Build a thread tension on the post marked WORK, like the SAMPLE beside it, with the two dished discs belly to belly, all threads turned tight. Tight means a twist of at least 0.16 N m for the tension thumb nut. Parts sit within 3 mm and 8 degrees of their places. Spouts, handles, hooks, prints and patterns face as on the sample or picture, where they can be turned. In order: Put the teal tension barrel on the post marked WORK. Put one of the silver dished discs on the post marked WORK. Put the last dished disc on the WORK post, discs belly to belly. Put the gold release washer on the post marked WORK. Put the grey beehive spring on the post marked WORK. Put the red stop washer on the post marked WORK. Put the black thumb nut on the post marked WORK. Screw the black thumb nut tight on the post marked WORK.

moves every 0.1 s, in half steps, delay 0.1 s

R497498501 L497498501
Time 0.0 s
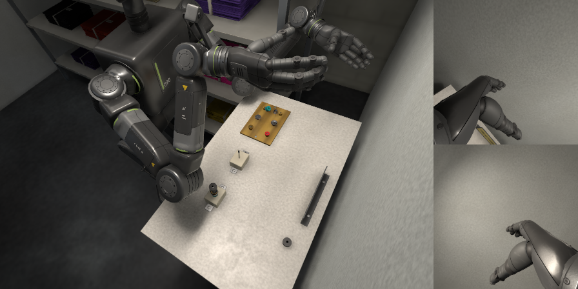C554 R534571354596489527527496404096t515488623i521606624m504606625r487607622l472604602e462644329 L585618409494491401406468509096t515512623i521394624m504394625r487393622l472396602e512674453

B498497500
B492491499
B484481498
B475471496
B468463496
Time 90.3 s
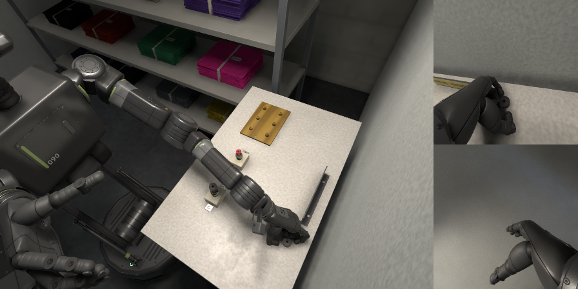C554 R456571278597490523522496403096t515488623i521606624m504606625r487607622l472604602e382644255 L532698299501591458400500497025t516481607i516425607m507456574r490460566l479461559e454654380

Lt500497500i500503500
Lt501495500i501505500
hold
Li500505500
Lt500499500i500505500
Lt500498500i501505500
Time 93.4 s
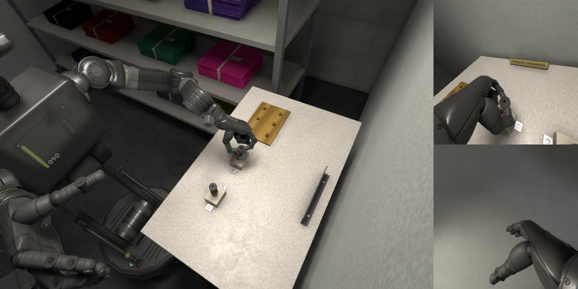C554 R456571278597490523523496403096t515488623i521606624m504606625r487607622l472604602e382644255 L502673372509590458402501481009t518470606i518437608m507455563r490458556l478458551e443661457

L482508536t499494497i502510495r500499500
L493512508t499498498i501507497
Lt499499498i501505497
hold
hold
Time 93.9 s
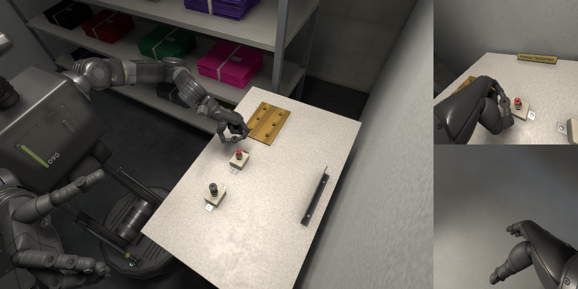C554 R456571278597490523522496403096t515488623i521606624m504606625r487607622l472604602e382644255 L499675379508590458402500481009t517471606i518437607m507455563r490457556l478458551e440659463

Lt500499499i501505498
hold
L500498489
L505500474
L506502466
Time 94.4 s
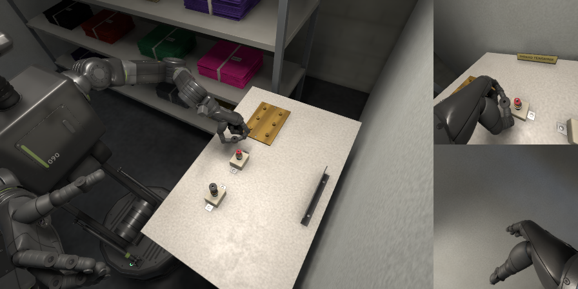C554 R456571278597490523522496403096t515488623i521606624m504606625r487607622l472604602e382644255 L499675378508591458402500482010t517471606i518438607m507455563r490457556l478458551e441660460

L506504466
L505504474
L504506484
L503508493
L501508498
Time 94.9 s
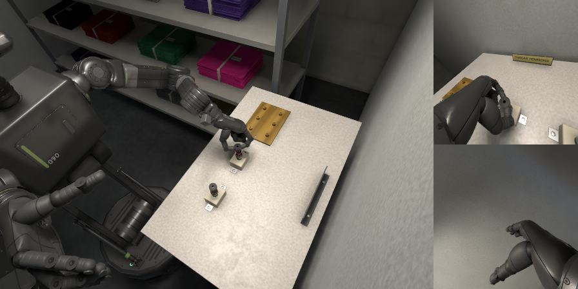C554 R456571278597490523522496403096t515488623i521606624m504606625r487607622l472604602e382644255 L501677371508591458402500482010t517471606i518438607m507455563r490457556l478458551e443664454

L500508500
L499508502
L497506501500508500500
L497502501500522500500t499498499i501505498
L500502500502534501500t499496499i501506498
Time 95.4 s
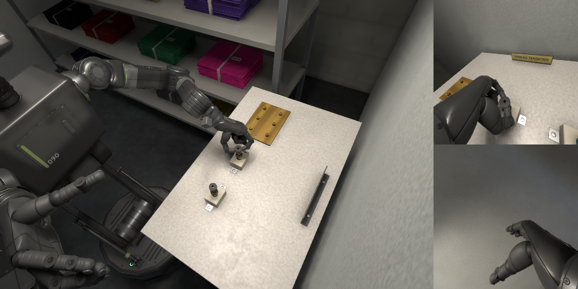C554 R456571278597490523522496403096t515488623i521606624m504606625r487607622l472604602e382644255 L502679371507590458401501485009t518471606i518438607m507455563r490457556l478458551e442663456

L500502500501540503500t499495498i501507497
L500500500499540502500t499494498i501509497
L498496499498540499500t500495497i501508497
L498496499499540497500t501494497
L498498499500540500500t500498498i501505498
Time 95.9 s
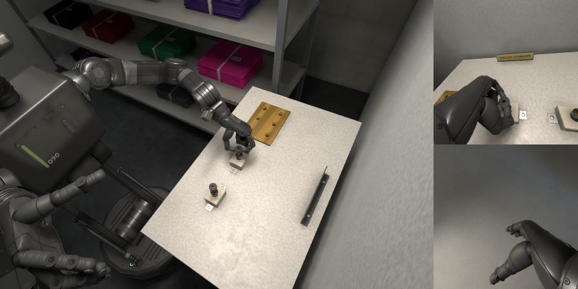C554 R456571278597490523522496403096t515488623i521606624m504606625r487607622l472604602e382644255 L501679371492591458402500519009t517470606i518437607m507455563r490457556l478458551e442657462

L498494499500530500500
L498490499t499499498
L498488499
Lt499497498i501506497
Lt500495497i501507496
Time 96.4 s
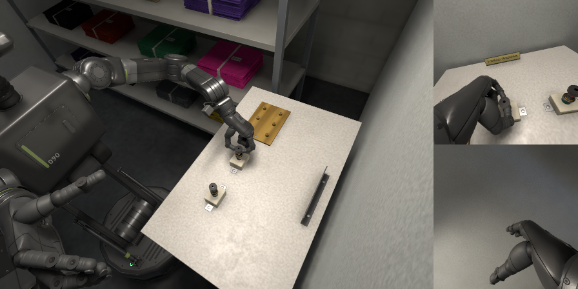C554 R456571278597490523522496403096t515488623i521606624m504606625r487607622l472604602e382644255 L501679371485591461407500536010t517471606i518437608m507455563r490457556l478458551e443656462

Lt501494497i502509496
Lt501493496i502510495
L496492499501500498500t500494498i501508496
L496494500505492493500t500498499i500503499
L494496500507482486500t500501500i500499500
L493498502511478483500t500502499i500498499
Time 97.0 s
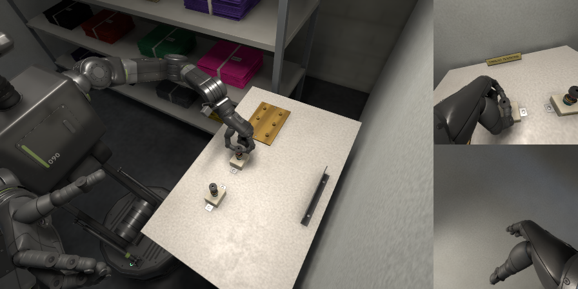C554 R456571278597490523522496403096t515488623i521606624m504606625r487607622l472604602e382644255 L501679371492592462405504530010t517471607i517436609m507455563r490457556l478458551e442656463

L493498502511476481500t500503500i500498499
L494500500511476481500t500503500i500499499
L494500500511476481500t499505500i499495499m500500502r500501501l500501501
L494500500511476481500t499510501i498489499m500501506r500500503
L492500499511476481500t497513505i497482503r500501504l501502505
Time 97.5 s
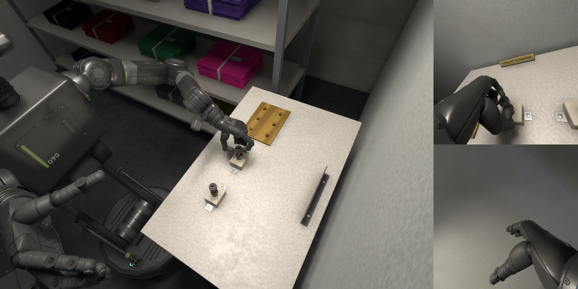C554 R456571278597490523522496403096t515488623i521606624m504606625r487607622l472604602e382644255 L501679372515595472402518511021t516479607i517428608m507456565r490458557l478459552e442661459

L485498494511476483500t498514512i498485511m500500506r500503504l501501503
L478496490511476483500t499509509i499492510m499500506r500502504l501501505
L477498481510476480500t499504505r500502504l500501504
L477502475511476481500t500501501m500500503r500500502l500501504e511532442
L477504475511476481500r500500502e510532440
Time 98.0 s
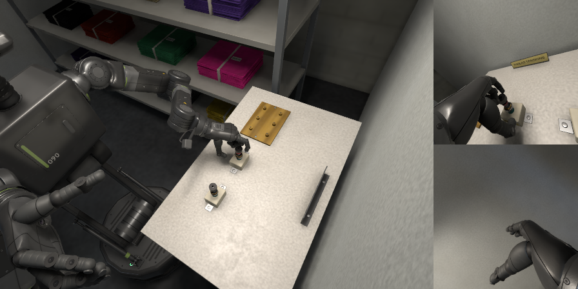C554 R456571278597490523522496403096t515488623i521606624m504606625r487607622l472604602e382644255 L498679369535593485406534492042t514492618i515414619m506456574r490461564l478461558e443669448

L476502478511478483500t501501500
L464502487506486489500r500500502
L458500499
L461500518
L473498533
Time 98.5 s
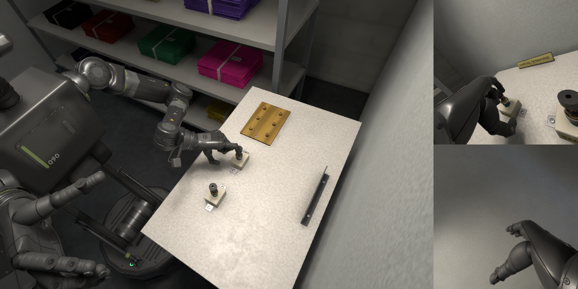C554 R456571278597490523522496403096t515488623i521606624m504606625r487607622l472604602e382644255 L490680367543590493410542485043t515493618i517413619m506456574r490460566l478461560e442674441

L495498541i498501500
L515500540i498499501
L531500524
L539502504i499494501e509486505
L533500480i500494500
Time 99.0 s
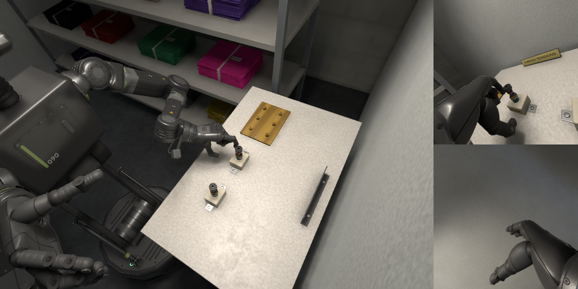C554 R455571278597490523522496403096t515488623i521606624m504606625r487607622l472604602e382644255 L493680374543590494411542484041t515493618i513417620m506456574r490460566l478461560e441671448

L520498463
L499498457
L477496464i503502500
L462496482i502504500
L458494504i501507500
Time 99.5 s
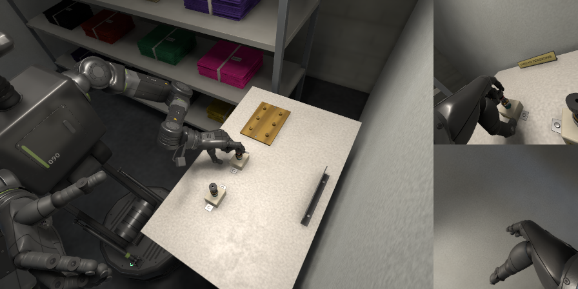C554 R456571277597490523522496403096t515488623i521606624m504606625r487607622l472604602e382644255 L493680366543590494410542484046t515493618i516408620m506456574r490460566l478461560e443674440

L469496527i500507500
L487498540i499505500
L511500538i498502500
L528500528i498499500e503478531
L538498506i498496500
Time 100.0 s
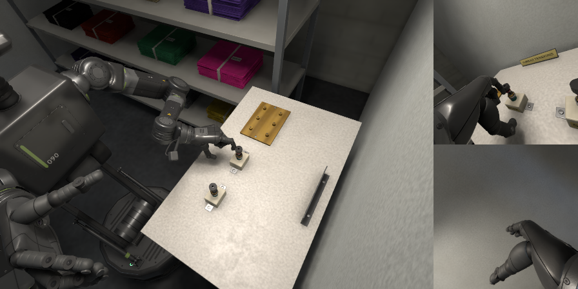C554 R455571278597489523522496403096t515488623i521606624m504606625r487607622l472604602e382644255 L490680374543590494411542484040t515493618i515420619m506456574r490460566l478461560e440672448

L539500487i499493500
L523498468i500492500
L505498453i501495500
L481496459
L465494474i502503500
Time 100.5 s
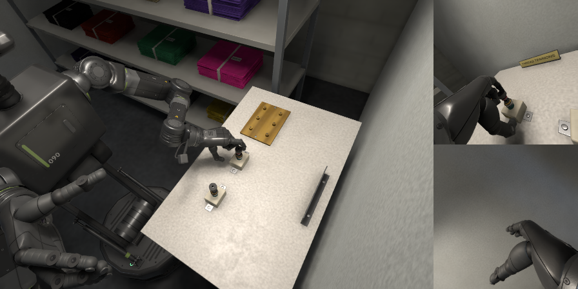C554 R456571278597490523522496403096t515488623i521606624m504606625r487607622l472604602e382644255 L495681368543590494410541484046t515493618i514408619m506456574r490460566l478461560e443673441

L460494500i502506500
L464496521i500507500
L482496536i499505500
L504498542
L524500532i498499500e501478537
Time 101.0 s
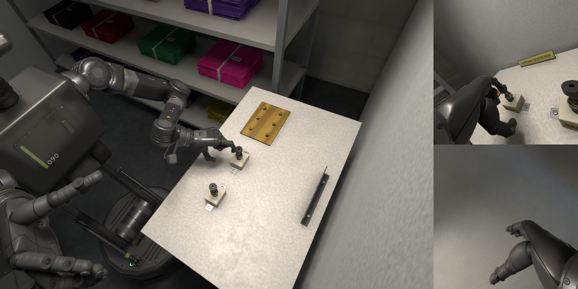C554 R455571278597489523522496403096t515488623i521606624m504606625r487607622l472604602e382644255 L489680372543590494411542485040t515493618i516419619m506456574r490460566l478461560e440673446

L539500517i498496500
L541500492i499495500
L533498469i500494500
L509498454i501495500
L483496453
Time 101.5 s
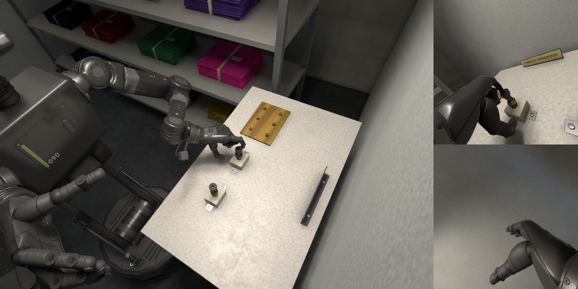C554 R456571278597490523522496403096t515488623i521606624m504606625r487607622l472604602e383644256 L496681370543590494411542484044t515493618i514411619m506456574r490460566l478461560e443672444

L462496469i502501500
L454496491
L459498519i501504500
L473498537i500505500e490488539
L500498545i499503500
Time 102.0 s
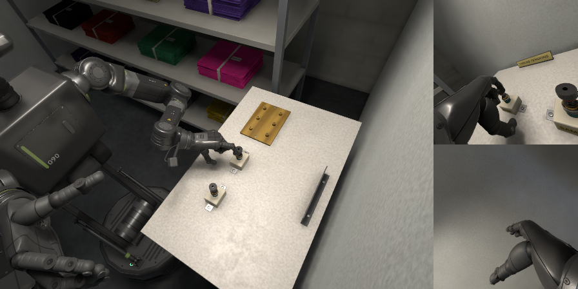C554 R455571278597489523522496403096t515488623i521606624m504606625r487607622l472604602e382644255 L488681370543590494411542485043t515493618i516414619m506456574r490460566l478461560e441674444

L522498538i499501500
L538498518i499498500
L544500497i499495501
L534498472
L517498455i500495501
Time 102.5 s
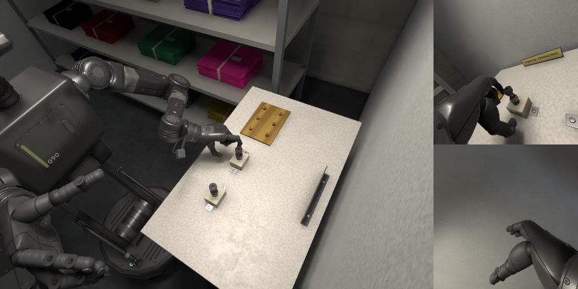C554 R456571278597490523522496403096t515488623i521606624m504606625r487607622l472604602e382644255 L496681373543590494411542484042t515493618i514415620m506456574r490460566l478461560e442671447

L491498450
L469498458i502500500
L455498483i502503500e498508489
L454496509i502506500
L468496533i501508499
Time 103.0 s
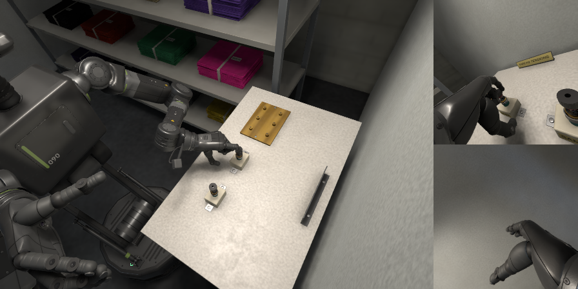C554 R456571277597490523522496403096t515488623i521606624m504606625r487607622l472604602e382644255 L490681367543590493410542485045t515493618i517410620m506456574r490460566l478461560e442674441

L490498545i499506499
L516500542i498502500
L533500525i499499500
L542498501
L540496479i500495500
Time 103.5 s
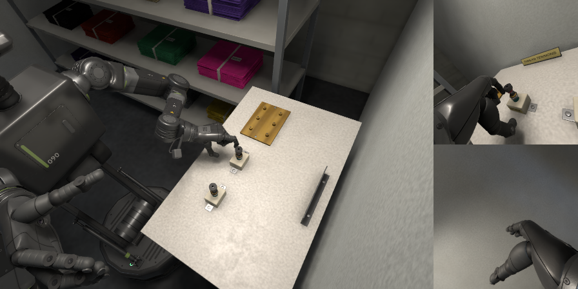C554 R455571278597490523522496403096t515488623i521606624m504606625r487607622l472604602e382644255 L493681375543590494411542484040t515493618i515419619m506456574r490460566l478461560e441671449

L530492460i500493501
L519484449i501490501
L507472452i502492501e524498458
L497466469
L492474488i500502500
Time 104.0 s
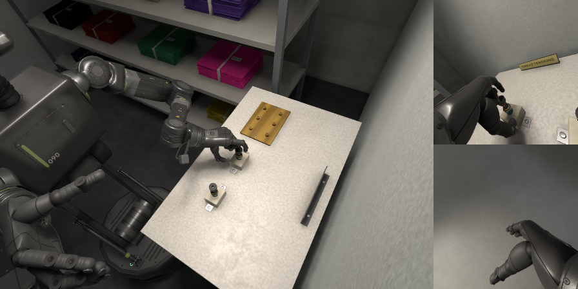C554 R456571277597490523522496403096t515488623i521606624m504606625r487607622l472604602e382644255 L497676366543590494411542484045t515493618i515410620m506456574r490460566l478461560e446672439

L493486502
hold
Li500501500
Li500501500
hold
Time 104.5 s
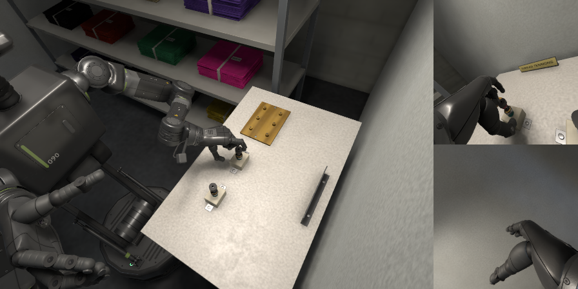C554 R456571278597490523522496403096t515488623i521606624m504606625r487607622l472604602e382644255 L497675366543590494410542484043t515493618i515413620m506456574r490460566l478461560e446671439

hold
L498498499t500502502i501497502m500500504
Lt501507504i503491505m499495522
Lt499513505i505488505m498478541
Lt500515503i506486502m499446543
Lt500511501i506492501m500449526
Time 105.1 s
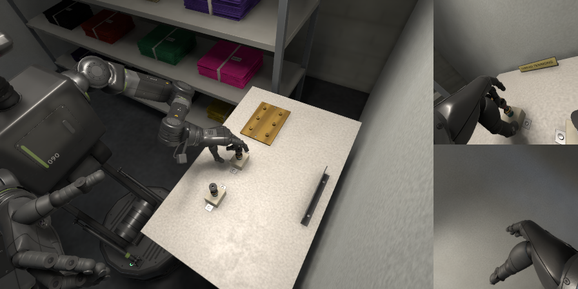C554 R456571278597490523522496403096t515488623i521606624m504606625r487607622l472604602e382644255 L497675366543590494410542484066t515504623i519401625m504444610r490460566l478461560e446671439

Li504495499m503463507
Lm502484500
Lt500501500
Li500497499
Lt500497501i500499500
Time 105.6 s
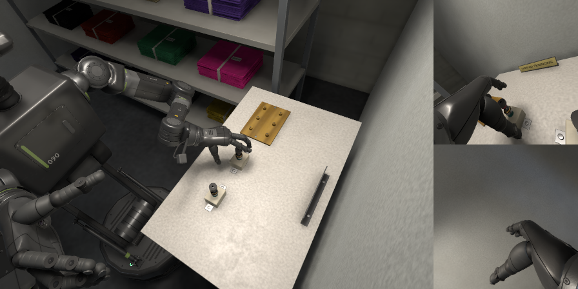C554 R456571278597490523522496403096t515488623i521606624m504606625r487607622l472604602e382644255 L497675366543590494410542484096t515512623i524398625m507394626r490460566l478461560e446671439

Lt500489502i500504500m500506500
L499496502499498502500t500489501i500511500m500511500
L502494505500498504500t500488500i500511500m500511500
L505490508502496507500t500491500i500510500m500511500
L507490509500494511500t500489500i500511500m500511500
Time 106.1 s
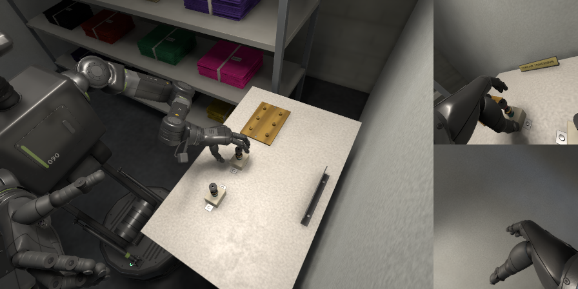C554 R456571278597490523522496403096t515488623i521606624m504606625r487607622l472604602e382644255 L497674367540591495410539483073t515497625i524410626m507407626r490460566l478461560e447671438

L509488510500492513500t500487500i500511500m500512500
L509488510501490515500t500489500i500511500m500512500
L509490510500490517500t500490500i500511500m500512500
L509492510499488519500t500491500i500505500m500511500
L507492509499488519500t500498500i500505500m500506500
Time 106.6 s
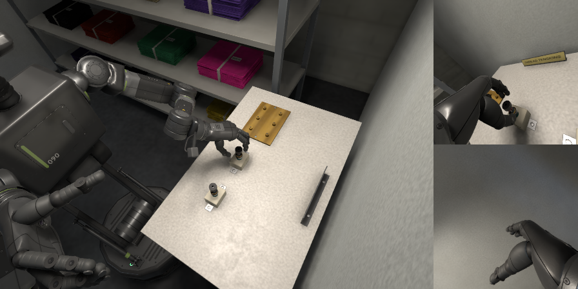C554 R456571278597490523522496403096t515488623i521606624m504606625r487607622l472604602e382644255 L500673370528596497407526475038t515480625i524427626m507426626r490460566l478461560e450670433

L506494507501488522500t500497500m500503500e528470489
L507496505501488522500t500497499i500504499m500502499r500499500e548428516
L506498507501488522500t500491498i500505499m500505498r500499498l501499498e550410525
L505502508501488522500t500499500i500499500m500501500r500499500l501500500e538424518
L503504503499488519500i500498501m500499501r500500501e525444507
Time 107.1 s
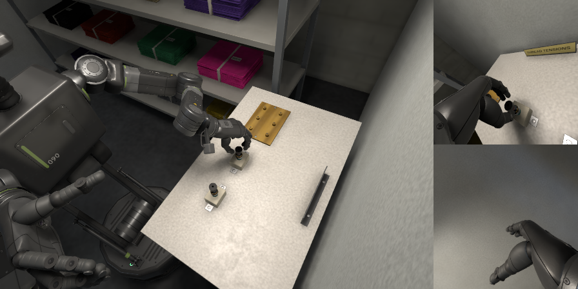C554 R456571278597490523522496403096t515488623i521606624m504606625r487607622l472604602e382644255 L501673371509600500407508465026t515473624i524432625m506432624r490459565l479461559e459654435

L502504501500490517500l500500501e519460501
L500504500500492513500
L499506502
L498506499
L497506501
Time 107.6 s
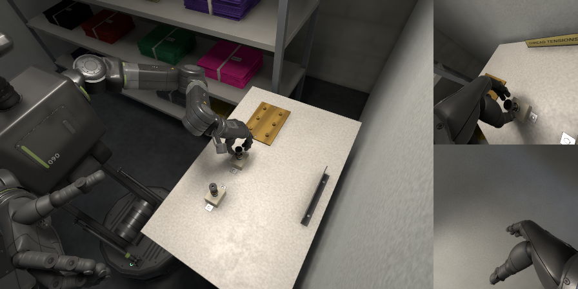C554 R456571278597490523522496403096t515488623i521606624m504606625r487607622l472604602e382644255 L502675372500600500409500459031t515476625i524430626m507430626r490460566l479461560e461650435

L498506499
hold
L498500499
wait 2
Lt500499500i500503500m500501500
Lt500494500i500507500m500506500
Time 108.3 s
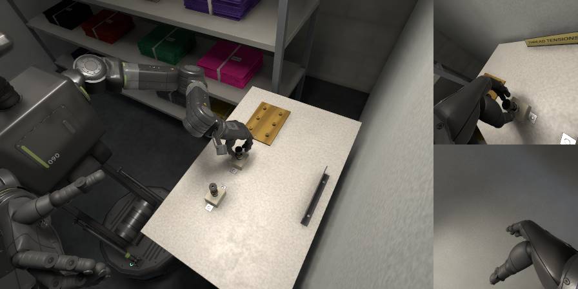C554 R456571278597490523522496403096t515488623i521606624m504606625r487607622l472604602e382644255 L502676372500600500408500460031t515476625i524430626m507430626r490460566l479461560e461650435

Li500507500
Lt500495500i500507500m500506500
Lt499500500i500507500m500506500
Lt500499499i500503499m500502499
Lt501489497i499506497m499505497r500500499l500500499
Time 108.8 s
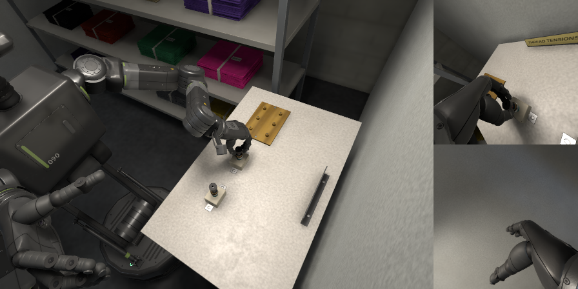C554 R456571278597490523522496403096t515488623i521606624m504606625r487607622l472604602e382644255 L502676372500600500409500460019t515472624i524439626m507437626r490460566l479461560e461650435

Lt502480494i498508496m499508496r500500497l500500497
Lt502476492i498511496m499510496l501500497
Lr500500497
Li498511496m500511495r500500497l501499498
Ll501499498
Lr500500497l500500498
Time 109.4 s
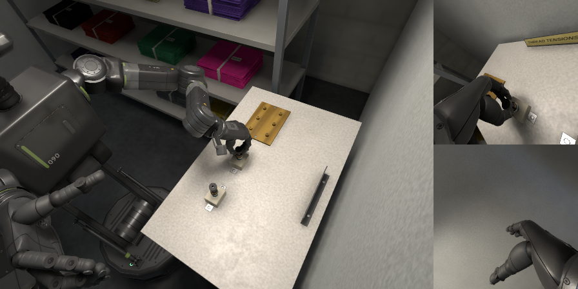C554 R456571278597490523522496403096t515488623i521606624m504606625r487607622l472604602e382644255 L502676372500600500408500460016t515469624i524440625m506437625r490460561l479460555e461650435

L497496501500514500500l500500498e498490516
L497496501500536500500r500499497l500500498
L497496501500560500500
L496496499500578500500m500510496r500499498l500499498
L496496499498588499500
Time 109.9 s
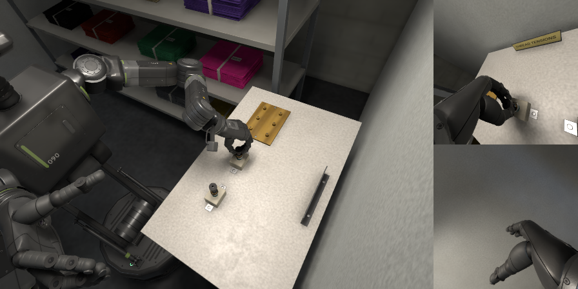C554 R456571278597490523523496403096t515488623i521606624m504606625r487607622l472604602e382644255 L502676372500600501400500496015t520469624i524439625m506439625r490459558l479460552e458647446

L497496497498592499500t496479493i498512496m500508497r499499498
L495496496498594499500t492480493l500499499
L495496496498594499500e479468550
L495496496498594499500t488481493i499514496r500499499
L495496496498594499500
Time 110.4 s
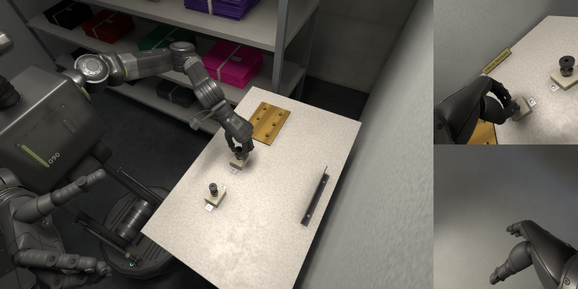C554 R456571278597490523522496403096t515488623i521606624m504606625r487607622l472604602e382644255 L502676372500600500429500570012t524467624i523438626m505441624r490458556l478458551e453640460

L493496495498586499500t486481492r500499500
L493496495498570499500
L495496496500550500500t483482493i498514495m501504498
hold
L493494497500508500500
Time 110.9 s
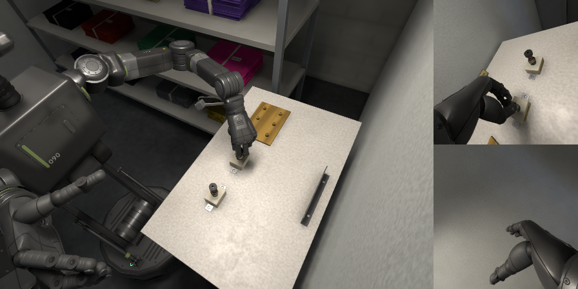C554 R456571278597490523522496403096t515488623i521606624m504606625r487607622l472604602e382644255 L502676372500600500472500596009t527465623i524440626m505443624r490457556l478458551e454640458

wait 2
Lt487488496i498508497m501503499
Lt496497499i499502499m500501499
Lt500501500i500499500m500499500
Lt499502500m500498500
Lt498503500i500499500m500497500
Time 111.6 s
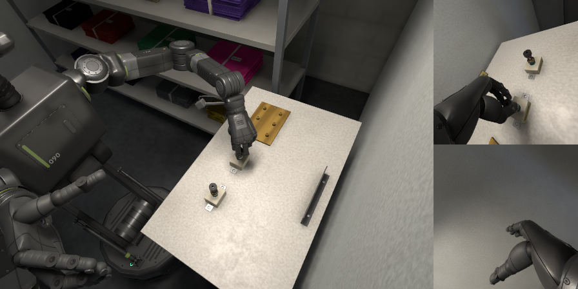C554 R456571278597490523522496403096t515488623i521606624m504606625r487607622l472604602e382644255 L502676372500600499472501596010t529466623i524437626m504443624r490457556l478458551e453640459

Lt497503500i500499499m500496500
L493496495t495508501i500493499m501491501r500501502l500501501
Lt490516501i500488499m501483501r500502504l500502504
Lt490515501i500488500m502480501r500501503l501503504
Lt492508501m501490501r500501506l501501505
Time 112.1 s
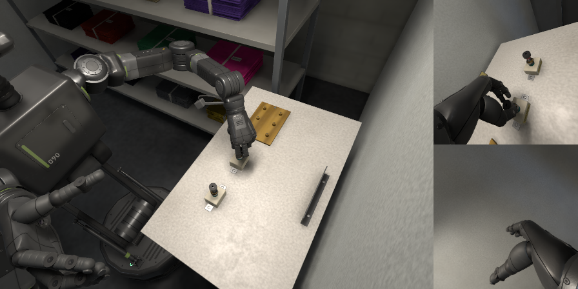C554 R455571278597490523522496403096t515488623i521606624m504606625r487607622l472604602e382644255 L501676371500600499473501596035t521478624i524428625m505429625r490459559l478460553e454640458

Li499498500m501498500
Lr500501505l500500503
L496490500t499500500m500502500r500500502
L495468502499494504500m500501500r500500502l500500502
L493446502497488507500
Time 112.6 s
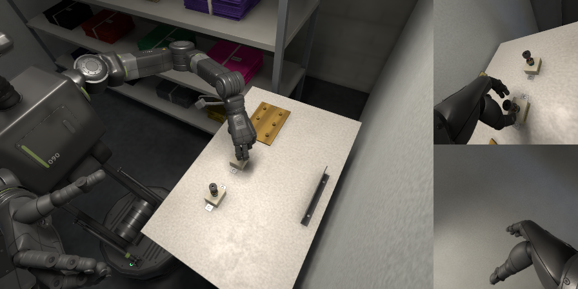C554 R456571278597490523522496403096t515488623i521606624m504606625r487607622l472604602e382644255 L501675372500600499473501596044t516483625i523424625m506423625r490460565l478461558e454639458

L488436504493480512500l501500501
L482434508489472517500
L474438514488468521500
L467444515488468521500
L460452517490468520500
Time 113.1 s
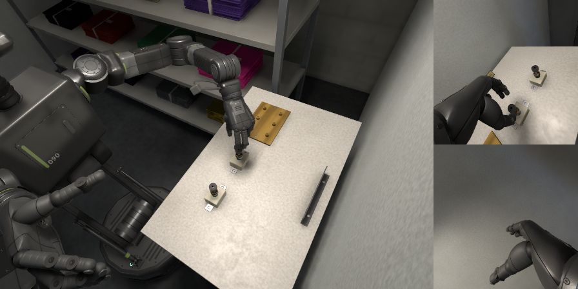C554 R456571278597490523522496403096t515488623i521606624m504606625r487607622l472604602e382644255 L497660374487599490452503588044t515483625i523424625m506424625r490460566l479461560e452634463

L453460519490468520500
L448472519489470519500
L453482519489476517500
L471490510494486511500
hold
